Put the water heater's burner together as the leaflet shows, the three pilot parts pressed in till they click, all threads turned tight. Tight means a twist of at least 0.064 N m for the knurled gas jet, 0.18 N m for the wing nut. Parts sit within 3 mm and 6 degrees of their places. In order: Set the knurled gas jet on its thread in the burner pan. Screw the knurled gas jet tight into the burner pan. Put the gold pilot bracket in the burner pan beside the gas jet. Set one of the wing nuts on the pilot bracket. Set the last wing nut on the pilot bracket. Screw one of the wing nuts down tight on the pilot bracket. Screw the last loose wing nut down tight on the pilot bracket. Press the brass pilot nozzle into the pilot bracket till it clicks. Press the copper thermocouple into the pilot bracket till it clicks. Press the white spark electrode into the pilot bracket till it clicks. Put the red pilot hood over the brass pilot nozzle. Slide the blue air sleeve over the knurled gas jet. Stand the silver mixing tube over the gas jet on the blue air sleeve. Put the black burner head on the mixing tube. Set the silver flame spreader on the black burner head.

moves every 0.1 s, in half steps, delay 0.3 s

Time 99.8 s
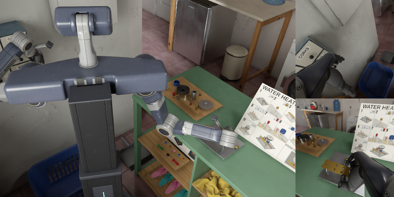C540 R594759486467584542579500562018t517524607i517568608m507545564r489543556l478541551e530737483 L372693536500600500517500401096t515512623i521394624m504394625r487393622l472398604e324680466

R500500498
R500504498498498502500
R498506500496496503500
R498506500498496502500
R500506500
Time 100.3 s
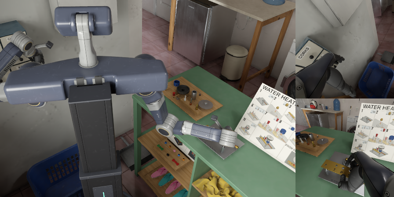C540 R594759486467585541578501562018t517524607i517568608m507545564r489543556l478541551e530737484 L372693536500600500517500401096t515512623i521394624m504394625r487393622l472398604e324680466

R502506498
hold
R500502500
R498500500
R496502501
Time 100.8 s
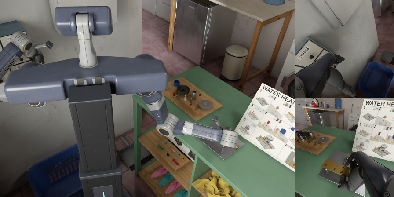C540 R594761486465585539577502564018t517524607i517568608m507545564r489543556l478541551e530737483 L372693536500600500517500401096t515512623i521394624m504394625r487393622l472398604e324680466

R498502498
R499500496t501511495m500500499r500500499
R499500494
R501500494
R503500495
